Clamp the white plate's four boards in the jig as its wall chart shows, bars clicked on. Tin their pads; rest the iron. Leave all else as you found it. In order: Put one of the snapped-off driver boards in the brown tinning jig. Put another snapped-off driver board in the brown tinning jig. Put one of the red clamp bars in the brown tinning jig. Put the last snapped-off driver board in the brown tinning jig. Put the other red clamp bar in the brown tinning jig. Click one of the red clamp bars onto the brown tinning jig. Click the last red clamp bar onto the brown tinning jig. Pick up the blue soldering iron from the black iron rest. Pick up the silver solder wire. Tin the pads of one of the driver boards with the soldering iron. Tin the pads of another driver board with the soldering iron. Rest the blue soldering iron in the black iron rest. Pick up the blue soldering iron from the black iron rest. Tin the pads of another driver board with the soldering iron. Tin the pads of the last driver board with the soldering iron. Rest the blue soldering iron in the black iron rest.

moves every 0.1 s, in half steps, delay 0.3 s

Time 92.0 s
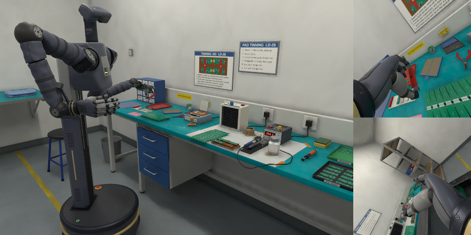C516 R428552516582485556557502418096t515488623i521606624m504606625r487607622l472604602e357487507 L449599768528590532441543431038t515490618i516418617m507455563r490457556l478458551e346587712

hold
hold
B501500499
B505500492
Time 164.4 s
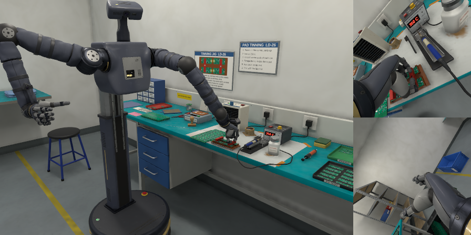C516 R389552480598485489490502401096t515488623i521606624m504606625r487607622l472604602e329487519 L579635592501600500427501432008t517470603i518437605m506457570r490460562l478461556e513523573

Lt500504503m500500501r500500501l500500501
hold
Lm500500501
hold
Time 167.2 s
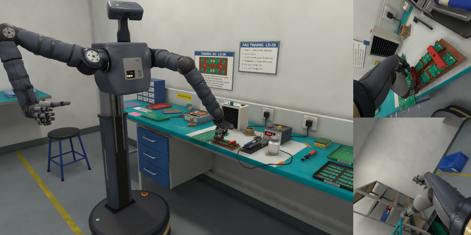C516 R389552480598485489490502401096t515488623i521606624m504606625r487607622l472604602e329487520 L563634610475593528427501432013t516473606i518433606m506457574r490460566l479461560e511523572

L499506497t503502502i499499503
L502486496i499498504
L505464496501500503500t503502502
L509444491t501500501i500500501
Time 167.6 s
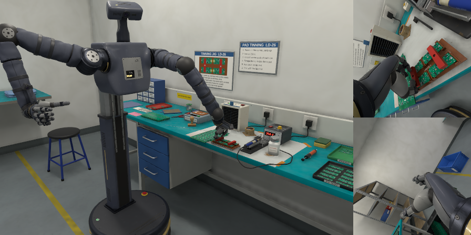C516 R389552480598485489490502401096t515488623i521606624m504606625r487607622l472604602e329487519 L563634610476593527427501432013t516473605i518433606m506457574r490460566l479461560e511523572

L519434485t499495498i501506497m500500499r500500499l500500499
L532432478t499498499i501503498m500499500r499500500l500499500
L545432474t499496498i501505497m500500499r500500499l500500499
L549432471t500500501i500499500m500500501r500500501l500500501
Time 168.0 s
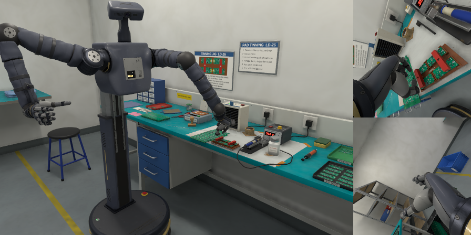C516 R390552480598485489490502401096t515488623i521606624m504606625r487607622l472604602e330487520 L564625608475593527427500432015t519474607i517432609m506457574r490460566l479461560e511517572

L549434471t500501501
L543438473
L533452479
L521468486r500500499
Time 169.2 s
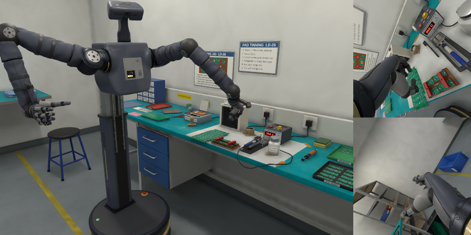C516 R390552480598485489490502401096t515488623i521606624m504606625r487607622l472604602e329487520 L580601598475593528427500432011t518472607i518434607m506457575r490460566l479461560e515501576

hold
hold
hold
hold
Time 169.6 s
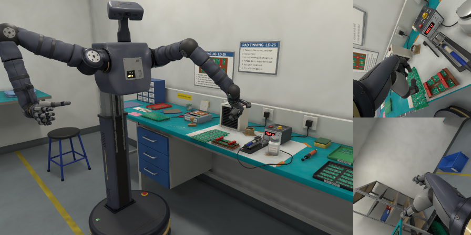C516 R390552480598485489490502401096t515488623i521606624m504606625r487607622l472604602e329487520 L580601598475593528427500432011t518472607i518434607m506457575r490460566l479461560e515501576

hold
hold
hold
hold
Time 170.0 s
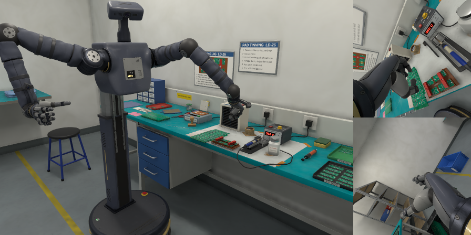C516 R390552480598485489490502401096t515488623i521606624m504606625r487607622l472604602e329487520 L580601598475593528427500432011t518472607i518434607m506457575r490460566l479461560e515501576

hold
hold
hold
hold
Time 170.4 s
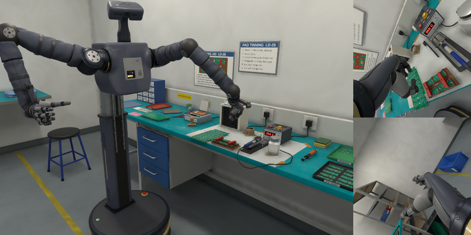C516 R390552480598485489490502401096t515488623i521606624m504606625r487607622l472604602e329487520 L580601598475593528427500432011t518472607i518434607m506457575r490460566l479461560e515501576

hold
hold
hold
hold
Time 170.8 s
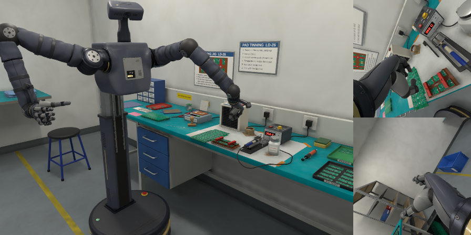C516 R390552480598485489490502401096t515488623i521606624m504606625r487607622l472604602e329487520 L580601598475593528427500432011t518472607i518434607m506457575r490460566l479461560e515501576

hold
hold
hold
hold
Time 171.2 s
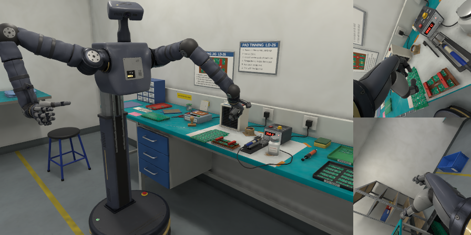C516 R390552480598485489490502401096t515488623i521606624m504606625r487607622l472604602e329487520 L580601598475593528427500432011t518472607i518434607m506457575r490460566l479461560e515501576

hold
hold
hold
hold
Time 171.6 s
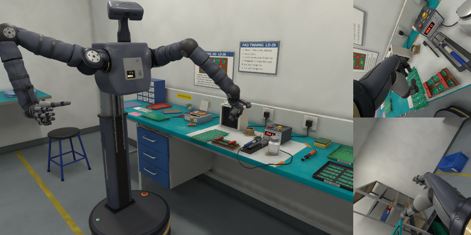C516 R390552480598485489490502401096t515488623i521606624m504606625r487607622l472604602e329487520 L580601598475593528427500432011t518472607i518434607m506457575r490460566l479461560e515501576

hold
hold
hold
hold
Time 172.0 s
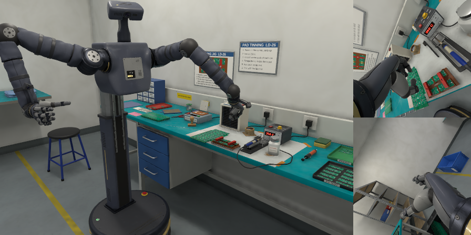C516 R390552480598485489490502401096t515488623i521606624m504606625r487607622l472604602e329487520 L580601598475593528427500432011t518472607i518434607m506457575r490460566l479461560e515501576

hold
hold
hold
hold
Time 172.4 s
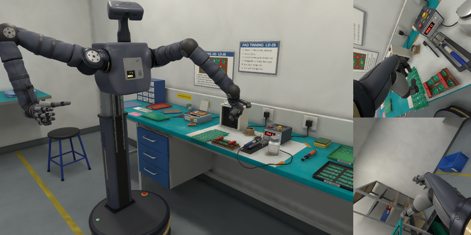C516 R390552480598485489490502401096t515488623i521606624m504606625r487607622l472604602e329487520 L580601598475593528427500432011t518472607i518434607m506457575r490460566l479461560e515501576

hold
hold
hold
hold
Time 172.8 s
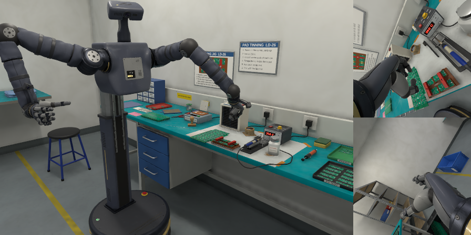C516 R390552480598485489490502401096t515488623i521606624m504606625r487607622l472604602e329487520 L580601598475593528427500432011t518472607i518434607m506457575r490460566l479461560e515501576

hold
hold
hold
hold
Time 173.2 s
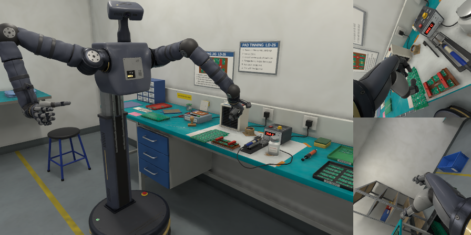C516 R390552480598485489490502401096t515488623i521606624m504606625r487607622l472604602e329487520 L580601598475593528427500432011t518472607i518434607m506457575r490460566l479461560e515501576

hold
hold
hold
hold
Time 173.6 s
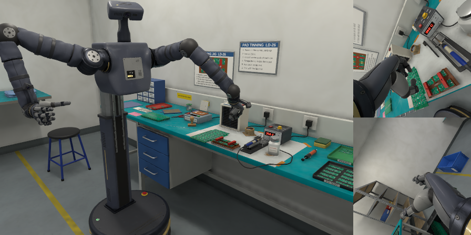C516 R390552480598485489490502401096t515488623i521606624m504606625r487607622l472604602e329487520 L580601598475593528427500432011t518472607i518434607m506457575r490460566l479461560e515501576

hold
hold
hold
hold
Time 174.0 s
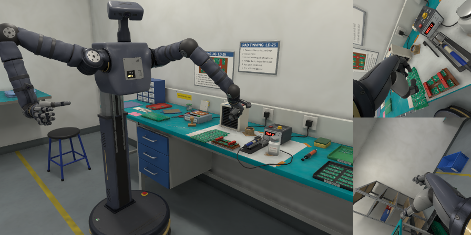C516 R390552480598485489490502401096t515488623i521606624m504606625r487607622l472604602e329487520 L580601598475593528427500432011t518472607i518434607m506457575r490460566l479461560e515501576

hold
hold
hold
hold
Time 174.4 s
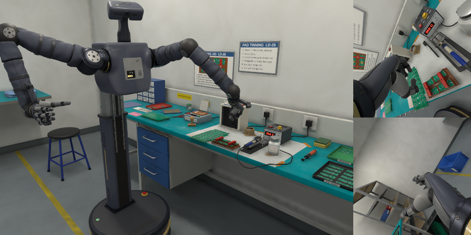C516 R390552480598485489490502401096t515488623i521606624m504606625r487607622l472604602e329487520 L580601598475593528427500432011t518472607i518434607m506457575r490460566l479461560e515501576

hold
hold
hold
hold
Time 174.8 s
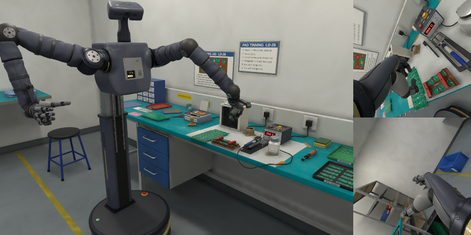C516 R390552480598485489490502401096t515488623i521606624m504606625r487607622l472604602e329487520 L580601598475593528427500432011t518472607i518434607m506457575r490460566l479461560e515501576

hold
hold
hold
L504500505501500498500
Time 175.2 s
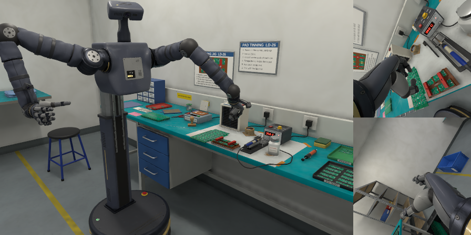C516 R390552480598485489490502401096t515488623i521606624m504606625r487607622l472604602e329487520 L580601598475593528427500432011t518472607i518434607m506457575r490460566l479461560e515501576

L510500515501498494500
L520500526501496489500
L531500539504494484500
L545500553505492478500
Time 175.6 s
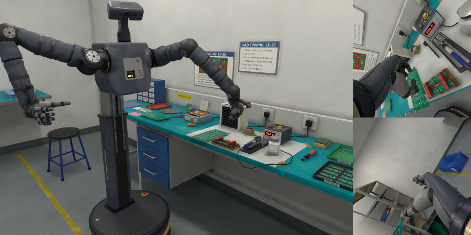C516 R390552480598485489490502401096t515488623i521606624m504606625r487607622l472604602e329487520 L581601599476593528427501432011t518472607i518434607m506457575r490460566l479461560e515501576

L555496563506492471500
L560490575508492468500
L566482582508494463500e515536506
L571474589508494459500e512540506
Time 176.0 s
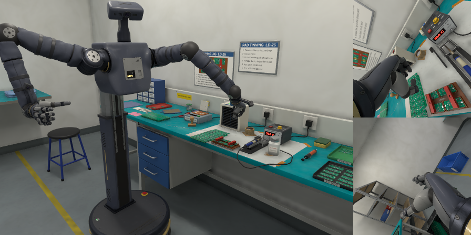C516 R390552480598485489490502401096t515488623i521606624m504606625r487607622l472604602e329487520 L589601608487595529431513428011t518472607i518434607m506457575r490460566l479461560e516505576

L575464594508496455500e510550507
L575454594507500452500e510558507
L578440588508506450500e511562510
L575432580508510450500e505570512
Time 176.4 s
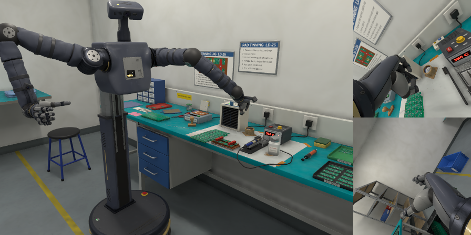C516 R390552480598485489490502401096t515488623i521606624m504606625r487607622l472604602e329487519 L604597626511593535441534427011t518472607i518434607m506457575r490460566l479461560e519513577

L572420569507514452500e503572515
L568414551504520454500e502570517
L562412532502524458500e501574521
L556410514502528462500e497576523
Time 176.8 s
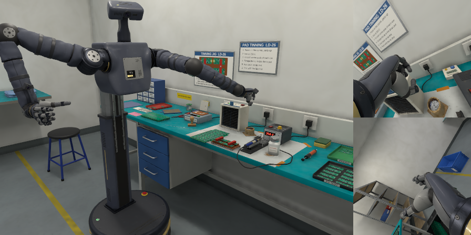C516 R390552480598485489490502401096t515488623i521606624m504606625r487607622l472604602e329487519 L622583645544581538454557431011t518472607i518434607m506457575r490460566l479461560e521525579

L548412491501532469500e492578528
L538422470500536475500e490578528
L530434450496536482500e487580534
L521446430497538489500e484578535
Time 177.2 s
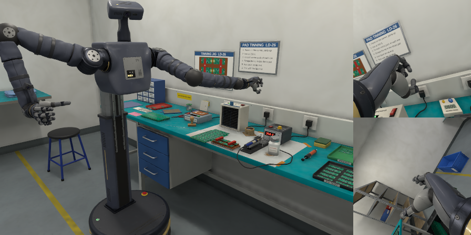C516 R390552480598485489490502401096t515488623i521606624m504606625r487607622l472604602e329487519 L636563650571565528460570440011t518472607i518434607m506457575r490460566l479461560e522539584

L511466422495536497500e484572539
L507486427491532509500e492568550
L503510443489526521500e502562560
L497532462490514531500e508556567
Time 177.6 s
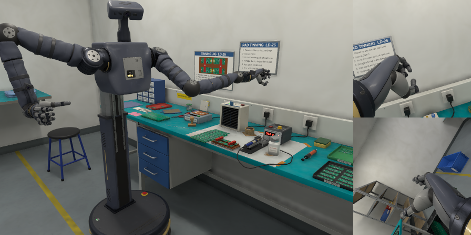C516 R390552480598485489490502401096t515488623i521606624m504606625r487607622l472604602e329487519 L642550637582557506453573450011t518472607i518434607m506457575r490460566l479461560e520554590

L489544478491504534500e508548567
L482550495493494535500e508540567
L478550516496484534500e513532566
L478546538499474531500e517522563
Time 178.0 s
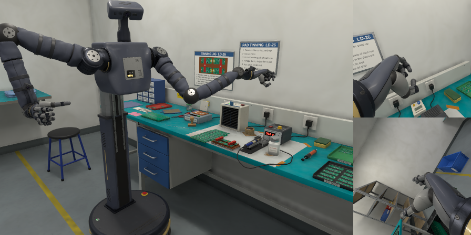C516 R390552480598485489490502401096t515488623i521606624m504606625r487607622l472604602e329487519 L641554625571570491435560454011t518472607i518434607m506457575r490460566l479461560e519566601

L476540551502468526500e516516560
L476532555505466521500e514512555
L475526552505466516500e512508549
L474518550505466512500e511506544
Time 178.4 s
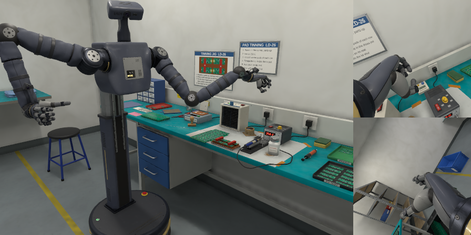C516 R390552480598485489490502401096t515488623i521606624m504606625r487607622l472604602e329487519 L636565630553585498430543443011t518472607i518434607m506457575r490460566l479461560e522574615

L477512544505470507500e509504539
L481508537506474505500e508502531
L484506530504480505500e506500523
L486504522504484502500e504500518
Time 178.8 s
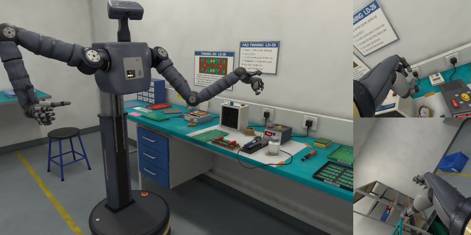C516 R390552480598485489490502401096t515488623i521606624m504606625r487607622l472604602e329487519 L630570641543589513442538428011t518472607i518434607m506457575r490460566l479461560e524576626

L491502513504490502500e503500511
L497500505502496501500
hold
hold
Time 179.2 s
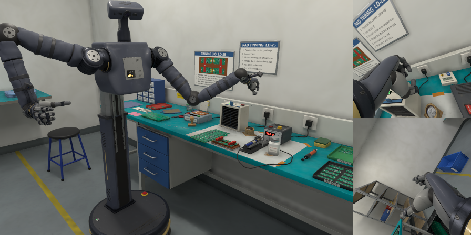C516 R390552480598485489490502401096t515488623i521606624m504606625r487607622l472604602e329487519 L626571648539589522452540422011t518472607i518434607m506457575r490460566l479461560e525576631

hold
hold
hold
hold
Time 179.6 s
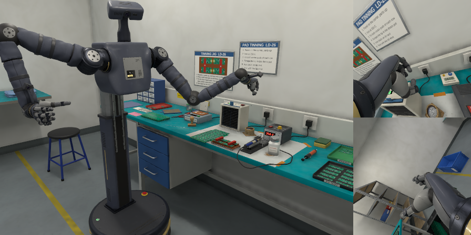C516 R390552480598485489490502401096t515488623i521606624m504606625r487607622l472604602e329487519 L626571648538590522453540421011t518472607i518434607m506457575r490460566l479461560e525576632

hold
hold
hold
hold
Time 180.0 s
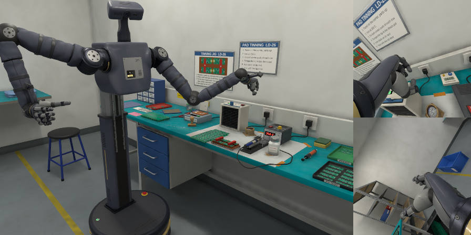C516 R390552480598485489490502401096t515488623i521606624m504606625r487607622l472604602e329487519 L626571648538590522453540421011t518472607i518434607m506457575r490460566l479461560e525576632

hold
hold
hold
hold
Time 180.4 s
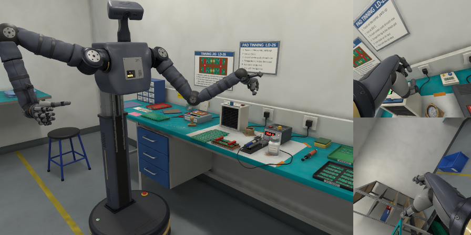C516 R390552480598485489490502401096t515488623i521606624m504606625r487607622l472604602e329487519 L626571648538590522453540421011t518472607i518434607m506457575r490460566l479461560e525576632

hold
hold
hold
hold
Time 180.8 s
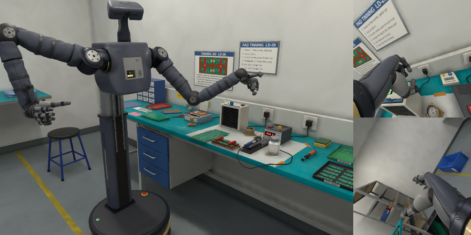C516 R390552480598485489490502401096t515488623i521606624m504606625r487607622l472604602e329487519 L626571648538590522453540421011t518472607i518434607m506457575r490460566l479461560e525576632

hold
hold
hold
hold
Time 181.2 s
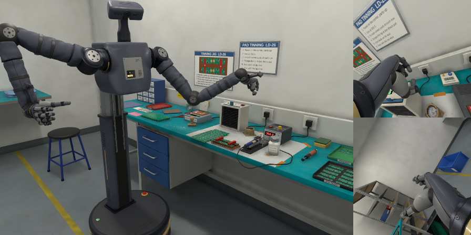C516 R390552480598485489490502401096t515488623i521606624m504606625r487607622l472604602e329487519 L626571648538590522453540421011t518472607i518434607m506457575r490460566l479461560e525576632

hold
hold
hold
hold
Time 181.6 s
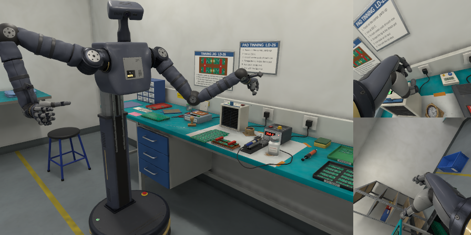C516 R390552480598485489490502401096t515488623i521606624m504606625r487607622l472604602e329487519 L626571648538590522453540421011t518472607i518434607m506457575r490460566l479461560e525576632

hold
hold
hold
hold
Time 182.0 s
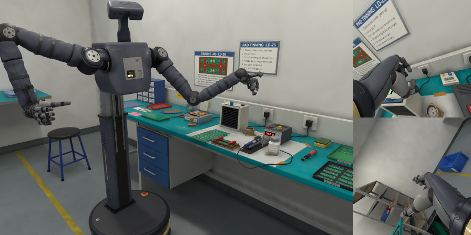C516 R390552480598485489490502401096t515488623i521606624m504606625r487607622l472604602e329487519 L626571648538590522453540421011t518472607i518434607m506457575r490460566l479461560e525576632

hold
hold
hold
hold
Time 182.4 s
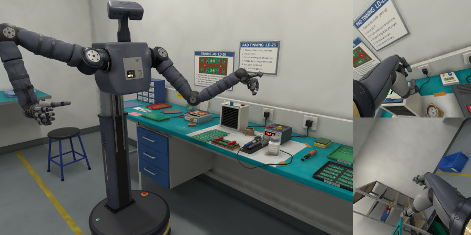C516 R390552480598485489490502401096t515488623i521606624m504606625r487607622l472604602e329487519 L626571648538590522453540421011t518472607i518434607m506457575r490460566l479461560e525576632

hold
hold
hold
hold
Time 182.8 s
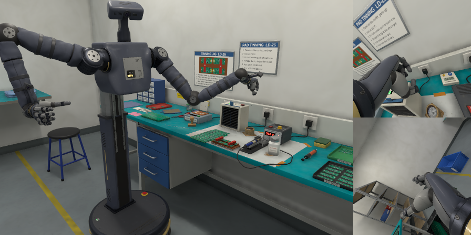C516 R390552480598485489490502401096t515488623i521606624m504606625r487607622l472604602e329487519 L626571648538590522453540421011t518472607i518434607m506457575r490460566l479461560e525576632

hold
hold
hold
hold
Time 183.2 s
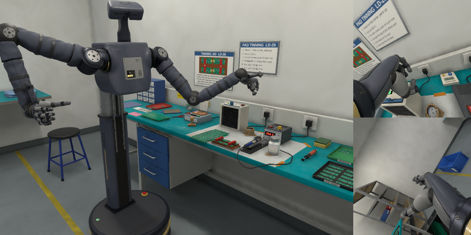C516 R390552480598485489490502401096t515488623i521606624m504606625r487607622l472604602e329487519 L626571648538590522453540421011t518472607i518434607m506457575r490460566l479461560e525576632

hold
hold
L482512491498502504500t500502500i500498501
L465526480496504507500
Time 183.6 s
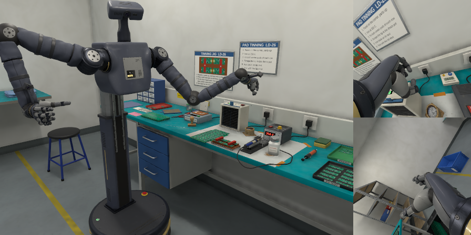C516 R390552480598485489490502401096t515488623i521606624m504606625r487607622l472604602e329487519 L626571648538590522453540421011t518472607i518434607m506457575r490460566l479461560e525576632

L443544466494506511500
L427554457494508515500e445538494
L417564452492510519500e442540515
L412568449492510520500e447538536
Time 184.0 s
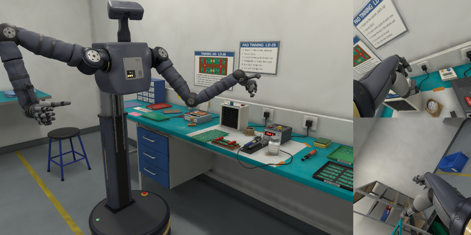C516 R390552480598485489490502401096t515488623i521606624m504606625r487607622l472604602e329487519 L621575645536591520450537422014t518473607i518433608m506457575r490460566l479461560e523579631

L411572446492510520500e443536527
L411570446492510520500e436532505
L409570445492510520500
L409570445492510520500
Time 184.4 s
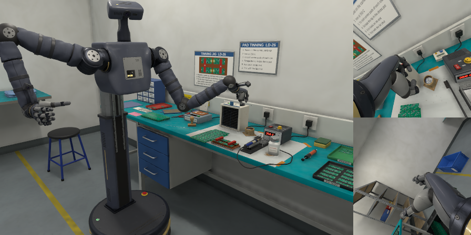C516 R390552480598485489490502401096t515488623i521606624m504606625r487607622l472604602e329487519 L603589634525596513440526424014t518474607i518432608m506457575r490460566l479461560e511587633

L412570445492512520500
L413570446492512520500
L421572452493508517500e437514499
L432572458495506513500e455512522
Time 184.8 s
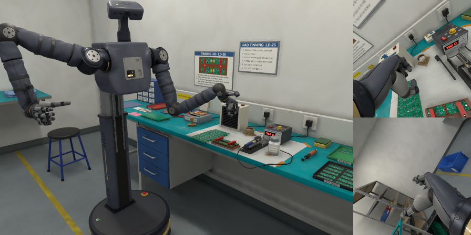C516 R390552480598485489490502401096t515488623i521606624m504606625r487607622l472604602e329487519 L583604622512599505432512428014t518474607i518432608m506457575r490460566l479461560e496593633

L450576467495504509500e469508529
L468578474e485506537
L483568484e501504541
L492554494e510500537
